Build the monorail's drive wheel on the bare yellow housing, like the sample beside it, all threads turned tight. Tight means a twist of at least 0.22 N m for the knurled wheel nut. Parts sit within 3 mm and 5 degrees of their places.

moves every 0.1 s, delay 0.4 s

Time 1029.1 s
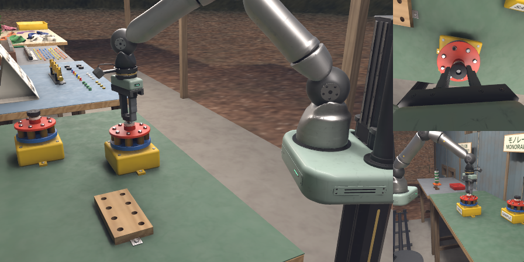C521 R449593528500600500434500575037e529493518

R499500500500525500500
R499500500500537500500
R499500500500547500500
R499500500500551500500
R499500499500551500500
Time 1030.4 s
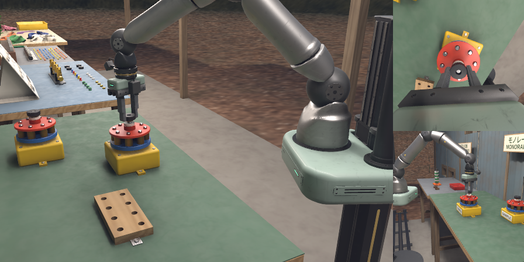C521 R449593528500600500571500570037e526494506

R499500498500552501500
R499500498500552501500
R498500499500552501500
R498500499500552501500
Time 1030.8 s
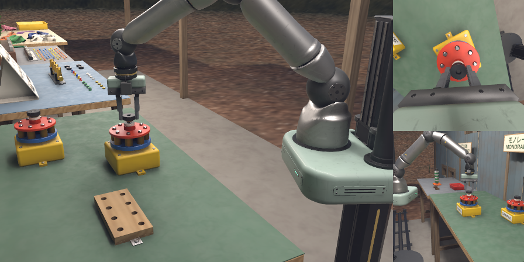C521 R449593528500600500600500491037e525496498

R498500499500551501500
R498500499500548501500
R498500499500530501500
hold
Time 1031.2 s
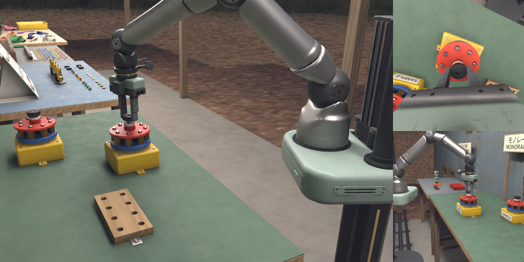C521 R449593528501600500564500423037e523498492

R498500499501502500500
hold
hold
R498500500500492501510
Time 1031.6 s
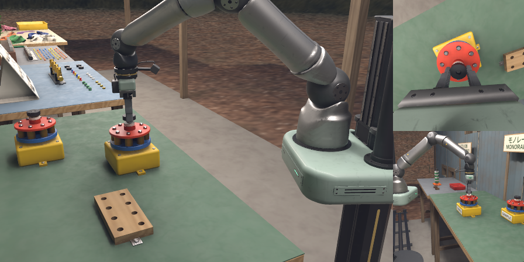C521 R449593528500600500515500401037e522500489

R499500500500482501500
R500500500501467500500
R501500501501455500500
R500500500500450500500
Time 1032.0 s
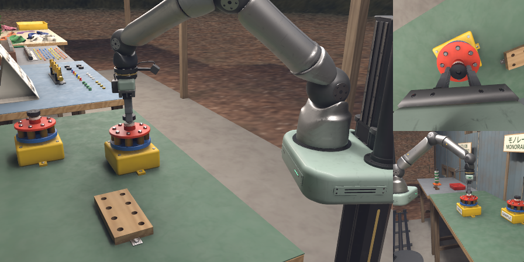C521 R449593528500600500514500401037e523500489

R500500501500449500500
R500500500500449500500
R500500500500449500500
R500500500500449500500
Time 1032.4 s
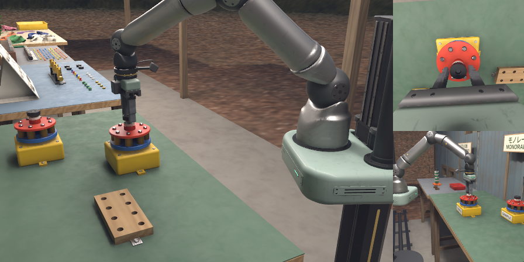C521 R449593528500600500564500423047e524497494

R500500500500449500500
R500499500500449500500
R500500500500449500500
R500500500500449500500
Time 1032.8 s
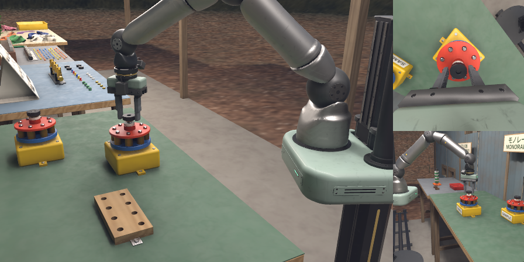C521 R449594528500600500599500490047e525495500

R500500500500449499500
R500500500500449500500
R500500500500449500500
R500500500500449500500
